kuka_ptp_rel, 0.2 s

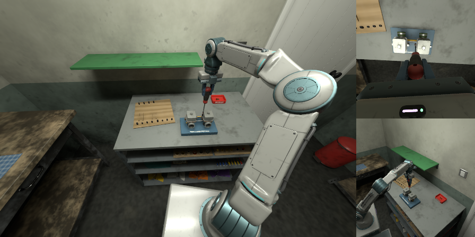R joints 34 38 71 79 -36 89 -164, 579 77 297, -1 -1 -100, 33 -94 0, 31. Torso joints 510. Camera 3 161 673, 69 9 -72, 13 -99 0

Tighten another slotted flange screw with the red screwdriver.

PTP_REL {A1 0.08, A2 0.21, A3 0.15, A4 0.59, A5 -0.32, A6 -0.48, A7 -1.97}
GRIP(22.7)
